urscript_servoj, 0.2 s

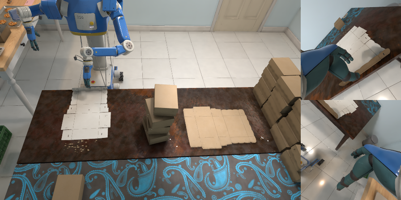R joints -12 72 34 144 86 -105 41, 303 -340 217, -37 0 -93, 93 0 -37, 96, tips 15 -12 123, 21 106 124, 4 106 125. L joints 46 26 -43 100 22 -92 59, 601 40 87, -2 0 -100, -100 -5 2, 47, tips 15 -16 124, 21 -78 125, 4 -77 125. Torso joints 545. Base. Camera 1632 359 1179, -62 8 -78, 7 100 5
servoj([-0.2154, 1.2614, 0.5944, 2.5126, 1.5076, -1.8357, 0.7165]) # right
rq_move(0) # right
set_thumb([0.015, -0.012, 0.123]) # right
set_index([0.021, 0.106, 0.124]) # right
set_middle([0.004, 0.106, 0.125]) # right
servoj([0.8082, 0.4534, -0.7547, 1.7452, 0.3777, -1.6035, 1.0231]) # left
rq_move(131) # left
set_thumb([0.015, -0.016, 0.124]) # left
set_index([0.021, -0.078, 0.125]) # left
set_middle([0.004, -0.077, 0.125]) # left
set_torso([0.545])
set_base([0.000, 0.000, 0.0000])

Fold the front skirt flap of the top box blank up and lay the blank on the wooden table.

servoj([0.8452, 0.4607, -0.7130, 1.8225, 0.4181, -1.7117, 1.0239]) # left
